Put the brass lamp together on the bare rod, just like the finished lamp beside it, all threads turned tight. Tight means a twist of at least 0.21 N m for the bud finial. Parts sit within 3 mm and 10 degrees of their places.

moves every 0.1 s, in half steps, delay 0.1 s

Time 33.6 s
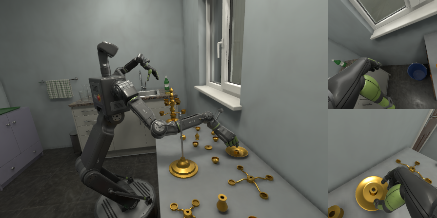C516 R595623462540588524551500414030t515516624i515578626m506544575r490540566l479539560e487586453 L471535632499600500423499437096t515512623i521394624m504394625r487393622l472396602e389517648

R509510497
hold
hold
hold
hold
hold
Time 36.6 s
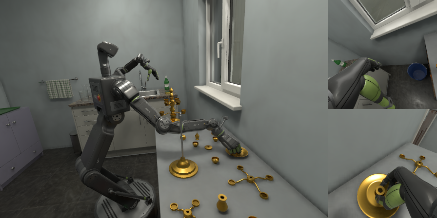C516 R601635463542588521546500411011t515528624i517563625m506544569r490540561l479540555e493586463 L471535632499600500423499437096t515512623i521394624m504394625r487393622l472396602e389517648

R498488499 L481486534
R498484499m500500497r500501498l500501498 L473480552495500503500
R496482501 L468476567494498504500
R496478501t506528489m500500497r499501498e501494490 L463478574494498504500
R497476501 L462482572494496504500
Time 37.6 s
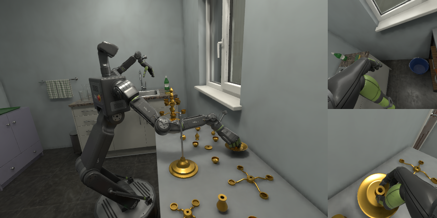C516 R600624465541588524551500414011t514528624i518564625m506545562r490542556l478541551e492584458 L459529656494599491424490435096t515512623i521394624m504394625r487393622l472396602e378518650

R480422556502478501500
R477420564502476501500
R474420567500476500500e508484490
R473420569500476500500e513482494
R475422572500474500500t507528489e516484501
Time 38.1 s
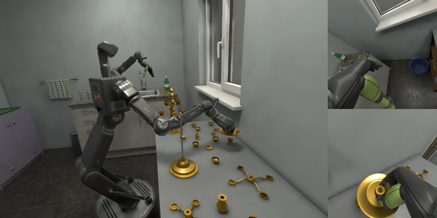C516 R595605481535588531567500426011t514528624i518564625m506545562r490543556l478541551e491582454 L459529656494599492424490435096t515512623i521394624m504394625r487393622l472396602e378518650

R475424572500474500500e518484508
R475424572502474501500e521482513
R475426572502474501500e524482516
R472428573500472500500e527482521
R472426573500472500500e529478526
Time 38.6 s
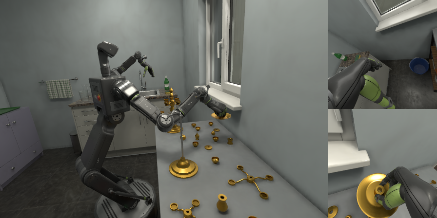C516 R588586500527588539582500443011t518528624i517564625m506545562r490543556l478541551e496578456 L459529656494599492424490435096t515512623i521394624m504394625r487393622l472396602e378518650

R474426574502472501500e529476533
R474428574502472501500e532474538
R473428575500472500500e533474542
R475428576500470500500e532470544
R475426576503468499500
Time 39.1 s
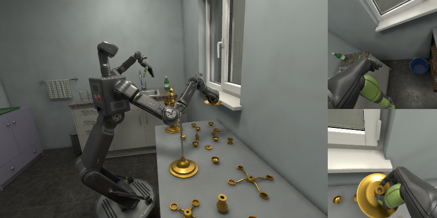C516 R581568521516588544594500467011t518528624i517564625m506545562r490543556l478541551e504571465 L459529656494599492424490435096t515512623i521394624m504394625r487393622l472396602e378518650

R476426574503468499500
R474430574500468500500
R475428576500466500500t502528489
R475428576500466500500
R476430572502464501500
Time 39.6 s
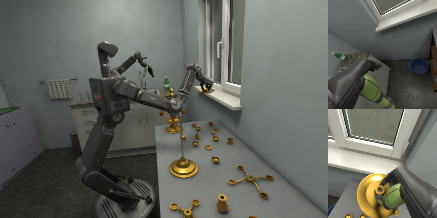C516 R574549542502588547600500497011t518528624i517564625m506545562r490543556l478541551e512562479 L459529656494599492424490435096t515512623i521394624m504394625r487393622l472396602e378518650

R477434570502464501500
R481436565501464498500
R482440561501466498500
R483448551502470501500
R486458542502474501500
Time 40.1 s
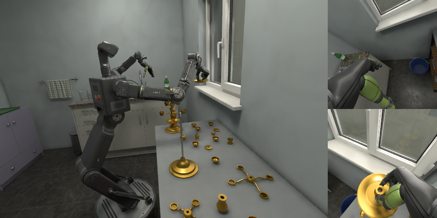C516 R569533561486588545596500530011t516528624i517564625m506545562r490543556l478541551e516548495 L459529656494599492424490435096t515512623i521394624m504394625r487393622l472396602e378518650

R490466530500480500500
R493474521500484500500
R494484511
R496492501503498499500
R497496497
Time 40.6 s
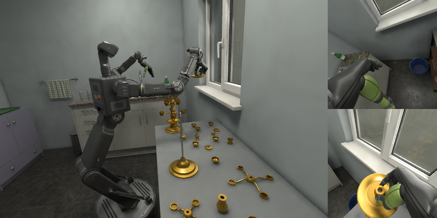C516 R566526569478588541589500546011t516528624i517564625m506545562r490543556l478541551e516539502 L459529656494599492424490435096t515512623i521394624m504394625r487393622l472396602e378518650

hold
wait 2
L496498499
R497496497 L494496498
hold
hold
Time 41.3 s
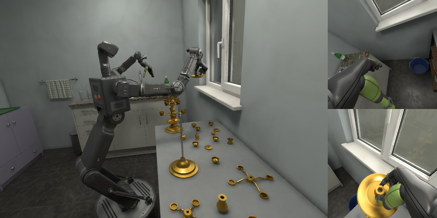C516 R566526569479588542589500546011t516528624i517564625m506545562r490543556l478541551e516540502 L459529656494599492424490435096t515512623i521394624m504394625r487393622l472396602e378518650

hold
Rt504528490i503471487 B499499497
B497497488
B494495475
B491492461
B488489449
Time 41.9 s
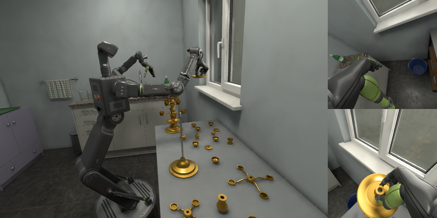C516 R568526559481588543591500541011t517528624i517563625m506545562r490543556l478541551e514540490 L465529651494599491421490439096t515512623i521394624m504394625r487393622l472396602e386518648

B486487440
B484485432
R497496497 B483485427
B482484425
B482485425
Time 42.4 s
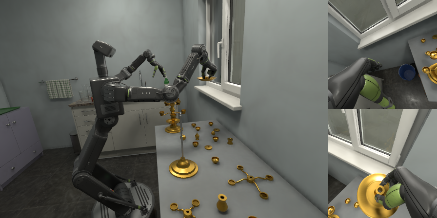C516 R569526510491588546598500521011t517528624i517563625m506545562r490543556l478541551e503540459 L489528623492599493410490458096t515512623i521394624m504394625r487393622l472396602e409517638

B483485428
B484486433
B486487440
B488489449
B491492461
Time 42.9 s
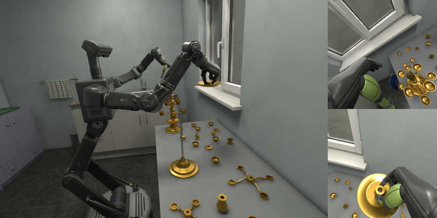C516 R557526454503588547600500495011t517528624i517563625m506545562r490543556l478541551e480540422 L509528584490599496402490482096t515512623i521394624m504394625r487393622l472396602e436517619

B494495474
B497497488
hold
hold
hold
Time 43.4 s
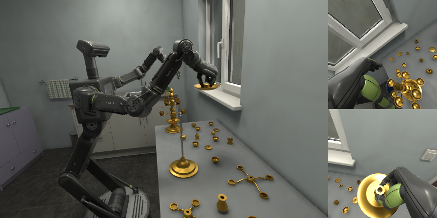C516 R550526437507588547599499486011t517528624i517563625m506545562r490543556l478541551e471540411 L513528570490599497401490491096t515512623i521394624m504394625r487393622l472396602e443518612

hold
R494494498500500500500
R494494498
hold
hold
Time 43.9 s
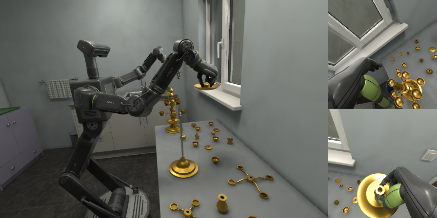C516 R550526437507588547599500486011t517528624i517563625m506545562r490543556l478541551e471540411 L513528570490599497401490491096t515512623i521394624m504394625r487393622l472396602e443517612

R485506499
R473518498
R459530495
R451538495500498500500
R441550493499496502500
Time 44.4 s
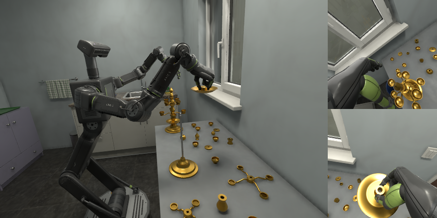C516 R546530437507588547599499486011t517528624i517563625m506545562r490543556l478541551e468546408 L513529571490599497401490491096t515512623i521394624m504394625r487393622l472396602e443517612

R434554491501494503500
R427548493502490501500
R424536494500490500500e450544459
R429526498499490502500e450526452
R439516499499492502500e461516464
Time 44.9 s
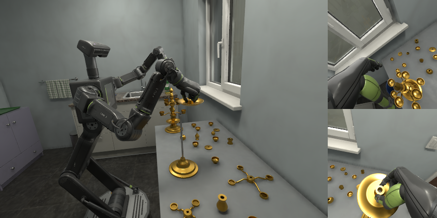C516 R526545435504588546600499493011t517528624i517563625m506545562r490543556l478541551e454563396 L513528570490599497401490491096t515512623i521394624m504394625r487393622l472396602e443518612

R454512500501494503500e470512476
R468508500502494501500e475506479
R485504501
hold
R497494501
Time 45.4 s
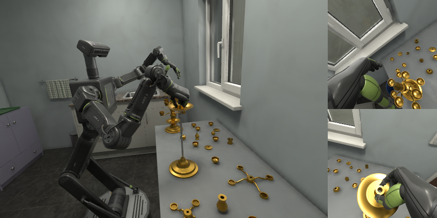C516 R517548435501588547600500497011t517528624i517563625m506545562r490543556l478541551e449565391 L513528570490599497401490491096t515512623i521394624m504394625r487393622l472396602e443518612

hold
R496496501
R494506498497500495500
R492516498495500490500
R492518498
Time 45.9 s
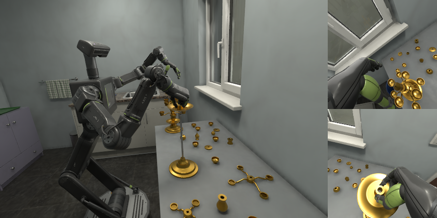C516 R517549435503589546600498497011t517528624i517563625m506545562r490543556l478541551e447567390 L513528570490599497401490491096t515512623i521394624m504394625r487393622l472396602e443517612

R496518499
R498518499
R497520501
R497518501
R496520499
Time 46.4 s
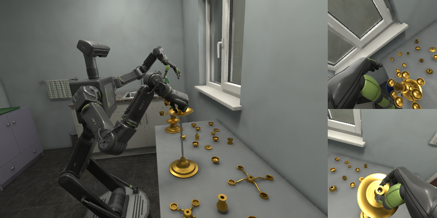C516 R517555434505589545600496498011t517528624i517563625m506545562r490543556l478541551e444570390 L513528570490599497401490491096t515512623i521394624m504394625r487393622l472396602e443517612

R496522499
R497528501
R497536501
R496546499
R496554499
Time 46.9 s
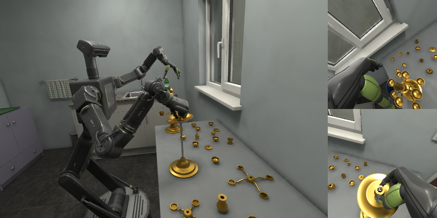C516 R517563434505589545600496497011t517528624i517563625m506545562r490543556l478541551e439574390 L513528571490599497401490491096t515512623i521394624m504394625r487393622l472396602e443517612

R496562501
R496568501t501528489
R498572499
R498574499
R496574499
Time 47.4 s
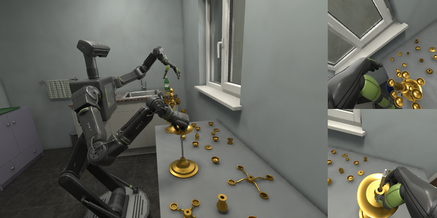C516 R517581434505589545600496498011t517528624i517564625m506545562r490543556l478541551e431582391 L513528571490599497401490491096t515512623i521394624m504394625r487393622l472396602e443518612

R496572499
R496572499
R496570499
R496568499
R496560499
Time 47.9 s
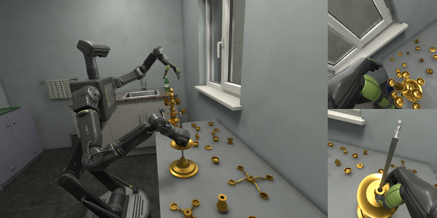C516 R517601434505589545600496497011t517528624i517564625m506545562r490543556l478541551e422589393 L513528571490599497401490491096t515512623i521394624m504394625r487393622l472396602e443518612

R496552499
R496542499
R496536499
R496526499
R496518499
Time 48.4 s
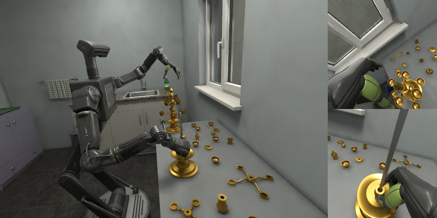C516 R517615434505589545600495497011t517529624i517564625m506545562r490543556l478541551e418593396 L513528571490599497401490491096t515512623i521394624m504394625r487393622l472396602e443518612

R496508499
hold
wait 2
R498500499t501514496i501484495
Rt500499500i500499500
Rt500498500i500502500
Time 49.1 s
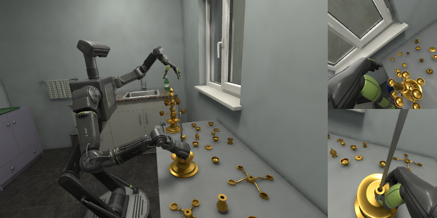C516 R517617434505589545600495497011t517528624i517564626m506545562r490543556l478541551e418593396 L513528571490599497401490491096t515512623i521394624m504394625r487393622l472396602e443517612

Rt500496500i501504500
R498498499t499490500i500509500m500499503r500499502l500499502
Rt498477499i499522499m500498507r501497503l501497503
Rt498476499i499517499m500498507r500499505l501498505
Rt498480499m500500506r500499503
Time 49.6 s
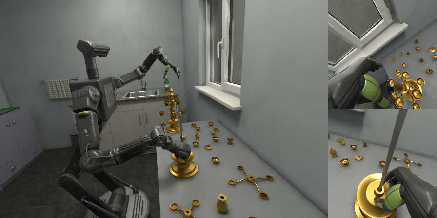C516 R517617434505589545600496497029t517517624i517577626m506544566r490541558l478540553e418593396 L513528570490599497401490491096t515512623i521394624m504394625r487393622l472396602e443518612

Rt498488499i499501500m500501505r500500502l500500502
Rr500500502l500500502
R495498496t497493499m500500502r500500502
R496488486t498500501i500497500r500499504l500500503
R495472475t499508501i500492500m500500499r500500501l501501500
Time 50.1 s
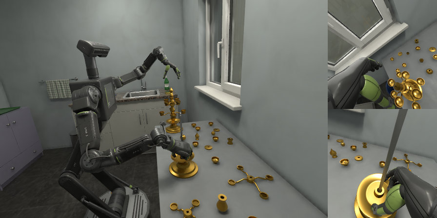C516 R517617434505589545600496497047t516503623i515586625m506544573r490541563l478539557e418593396 L513528571490599497401490491096t515512623i521394624m504394625r487393622l472396602e443518612

R496454467t500515501i501488500m500500497r500501498l501501498e506484483
R499434466t500502500i500504500m500500501r500500502l500500501
R497414470t500497500r500500502
R497400478
R498392487501498503500r500500501
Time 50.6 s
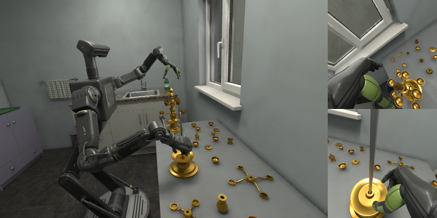C516 R517603426505589545600496497039t515509625i515584625m506543574r490540565l478539559e420588391 L513528570490599497401490491096t515512623i521394624m504394625r487393622l472396602e443518612

R498388499
R498388512
R500394527
R500398540
R502408553
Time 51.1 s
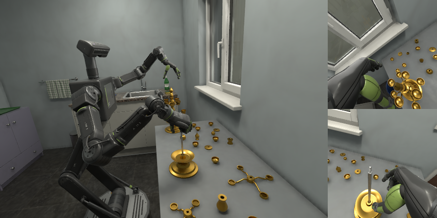C516 R517574427504589545600497498042t515507625i515586625m506543574r490540566l478539560e431576386 L513528570490599497401490491096t515512623i521394624m504394625r487393622l472396602e443518612

R504424566
R506446580499502502500
R508468591
R510492600502502501500
R508512604502502501500
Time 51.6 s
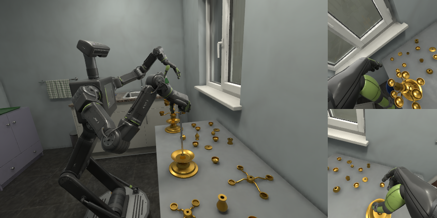C516 R518557446503589545600498497042t515507625i515586625m506543574r490540566l478539560e448569394 L513528570490599497401490491096t515512623i521394624m504394625r487393622l472396602e443518612

R509530602500504500500
R509544595
R508554591
R508562587502502501500
R506568580
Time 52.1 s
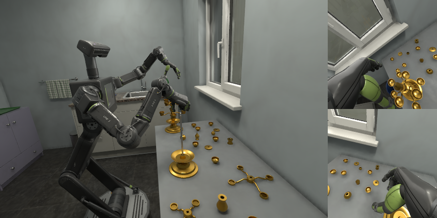C516 R521566473503589545600499495042t515507625i515586625m506543574r490540566l478539560e456575409 L513528571490599497401490491096t515512623i521394624m504394625r487393622l472396602e443517612

R505574575
R506576571501502498500
R505580569
R504582566502502501500
R505584563
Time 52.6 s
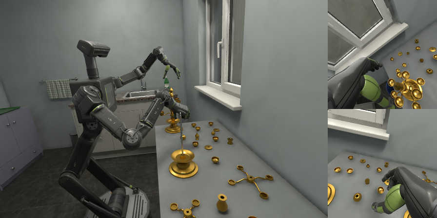C516 R524587494504589546600499494042t515507625i515586625m506543574r490540566l478539560e455584422 L513528571490599497401490491096t515512623i521394624m504394625r487393622l472396602e443517612

R504586558
R503588556
R503582549
R502572540500502500500
R501560530
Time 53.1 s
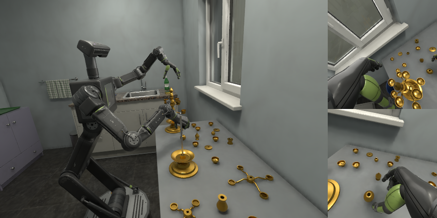C516 R526610510503589546600500493042t515507625i515586625m506543574r490540566l478539560e450592434 L513529571490599497401490491096t515512623i521394624m504394625r487393622l472396602e443518612

R500546521
R499528510
R499510504
hold
hold
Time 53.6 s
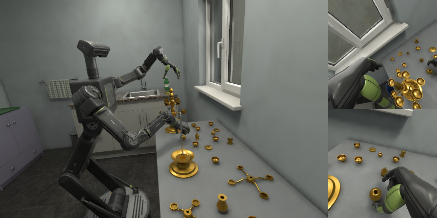C516 R526622515503589546600500493042t515507625i515586625m506543574r490540566l478539560e448595439 L513529571490599497401490491096t515512623i521394624m504394625r487393622l472396602e443517612

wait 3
R499496496
hold
hold
R499498497
hold
R500500500t500504500i500495500
R500516506501500498500
R498532512t500504500i500495500
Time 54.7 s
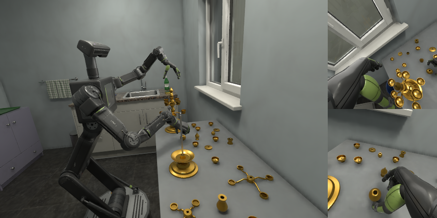C516 R526622515503589546600500492041t515508625i515585625m506543574r490540566l478539560e448595439 L513529571490599497401490491096t515512623i521394624m504394625r487393622l472396602e443517612

R498544512501500498500t500504500i500495500
R499542510i500495500e496504511
R498532506t500503500i500495500
R498518499t500504500i500495500
Rt500504500i500495500
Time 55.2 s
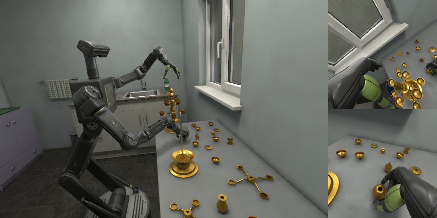C516 R527632518504588546600499493031t515514625i515576625m506543574r490540566l478539560e446596442 L513529571490599497401490491096t515512623i521394624m504394625r487393622l472396602e443518612

Rt500504500i500495500
R498498499t500505500i499500500
Rt500501500i500498500
Rt500510498i501489498m500500498r500500499l501500499
R499498497t501518496i502480495m500500497r500500497l501500497
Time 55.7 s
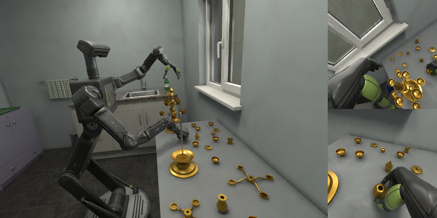C516 R527633518504588547600499493026t515518625i515574626m506543574r490540566l478539560e446596442 L513528571490599497401490491096t515512623i521394624m504394625r487393622l472396602e443517612

Rt502524494i503475493m500500497
Rm500500497r500500497l501500497
Rt502525494i504475493m500500497r500500497
Rm500500497r500500497l500500498
Rm500500497r500500497l500500498
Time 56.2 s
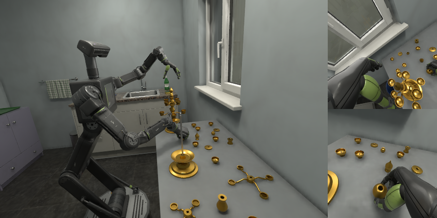C516 R527633518504588546600499493023t515519624i516572625m506544570r490540562l479539556e446596442 L513529571490599497401490491096t515512623i521394624m504394625r487393622l472396602e443517612

R499494497
R499490497m500500497r500501497l500501498
R498486499
R498482499m500500497l500501498
R498480499m500501498r499501499l500501499
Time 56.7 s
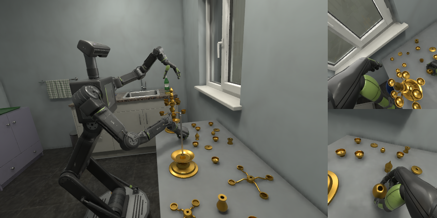C516 R527632518504588546600499493023t515519624i517571625m506544565r491541558l479540553e446596442 L513529571490599497401490491096t515512623i521394624m504394625r487393622l472396602e443517612

R499476497
R498468493
R497458489r500501499l500501499
R497446478
R495436465
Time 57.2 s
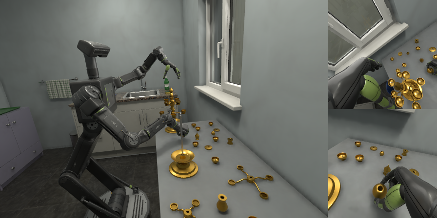C516 R527624517505588546600499492024t515519624i517571625m506544563r490542556l478542551e448595439 L513529571490599497401490491096t515512623i521394624m504394625r487393622l472396602e443517612

R494428448
R492424434e512482445
R491422425e512478439
R489424423t504525494r500501500e508476442
R491422424e507474446
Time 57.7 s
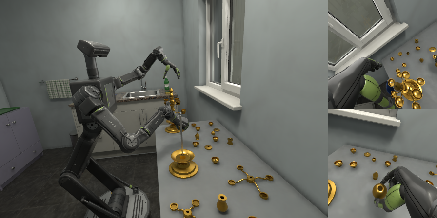C516 R525605501505588547600498492024t515519624i517571625m506544563r490542556l478542551e449591425 L513529571490599497401490491096t515512623i521394624m504394625r487393622l472396602e443517612

R491422424501500503500e507472446
R491422425
R491420425
R492416428
R491414430
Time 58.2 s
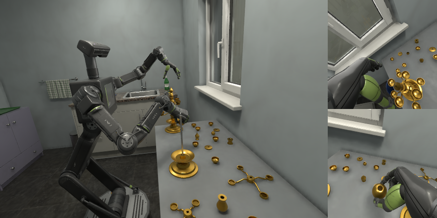C516 R523587483504588547600499492024t517519625i517571625m506544563r490543556l478542551e451585414 L513529571490599497401490491096t515512623i521394624m504394625r487393622l472396602e443518612

R491414432
R493416430
R493418430
R492420428499500502500
R489422423
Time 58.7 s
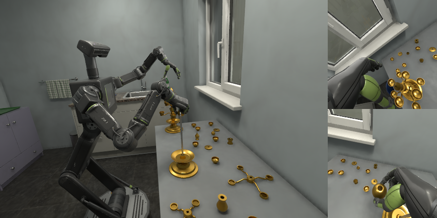C516 R521565465504588547600499492024t517519625i517571625m506544563r490543556l478542551e453574403 L513528571490599497401490491096t515512623i521394624m504394625r487393622l472396602e443518612

R490426421
R491436419
R490446421
R491462430
R491476443
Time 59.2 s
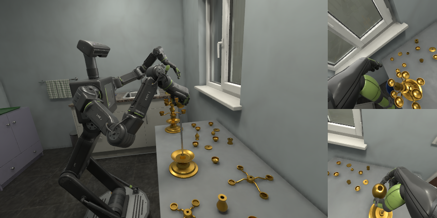C516 R519548443504588547600500492024t517519625i517571625m506544563r490543556l478542551e452563393 L513528571490599497401490491096t515512623i521394624m504394625r487393622l472396602e443518612

R493494462
R496508480499500502500
R498508493
hold
hold
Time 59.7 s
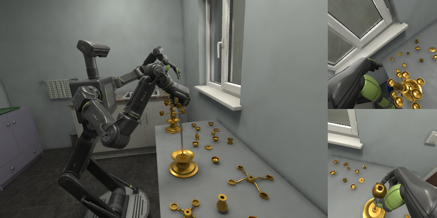C516 R518547434503588547600501492024t517519625i517571625m506544563r490543556l478542551e448562389 L513528570490599497401490491096t515512623i521394624m504394625r487393622l472396602e443518612

hold
hold
hold
R495496503
hold
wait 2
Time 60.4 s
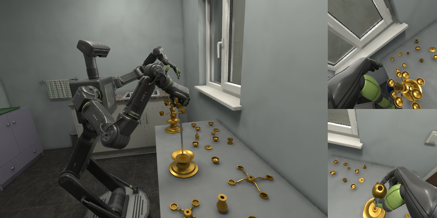C516 R518547434503588547600501492024t517519625i517571625m506544563r490543556l478542551e448562389 L513528570490599497401490491096t515512623i521394624m504394625r487393622l472396602e443518612

R497506501497498501500
R498516499
R498520499497500501500
R496518499
R496520501
R497520501
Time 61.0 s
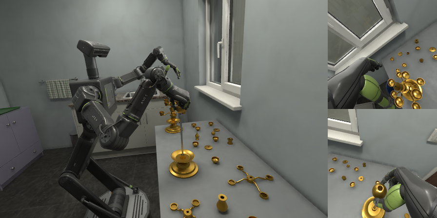C516 R518552434502589545600502493024t517519625i517571625m506544563r490543556l478542551e446564389 L513528570490599497401490491096t515512623i521394624m504394625r487393622l472396602e443518612

R497520501t501526493
R497520501
R497524501
R498530499
R498540499
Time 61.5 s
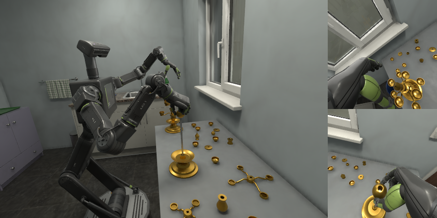C516 R518558434502589545600502493024t516519624i517571625m506544563r490543556l478542551e443568388 L513528570490599497401490491096t515512623i521394624m504394625r487393622l472396602e443518612

R498552499
R498560499
R498568499
R498572499
R498576499
